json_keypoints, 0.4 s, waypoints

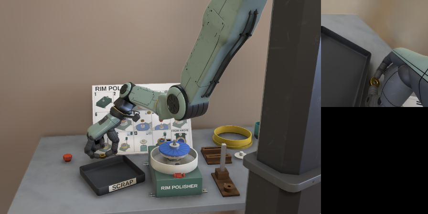R 622 135 28, 0 0 -100, 20 98 0, 9, tips 23 36 128, 24 75 130, 8 53 77, -13 50 68. Base. Camera -481 570 643, 80 -50 -34, -53 -85 1
{"arm": {"points": [621.9, 134.7, 147.6, 618.9, 121.1, 27.5, 624.7, 149.4, 27.6], "thumb": [22.8, 35.9, 128.4], "index": [23.6, 74.8, 130.4], "middle": [8.4, 52.9, 76.7], "ring": [-13.3, 50.3, 68.1]}, "base": [0.0, 0.0, 0.000]}

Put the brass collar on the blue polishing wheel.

{"arm": {"points": [573.0, 97.3, 187.8, 569.2, 88.5, 67.8, 575.2, 107.6, 67.9], "thumb": [23.7, 45.5, 124.8], "index": [25.8, 65.3, 126.2], "middle": [8.4, 52.8, 76.7], "ring": [-13.3, 50.6, 67.4]}}
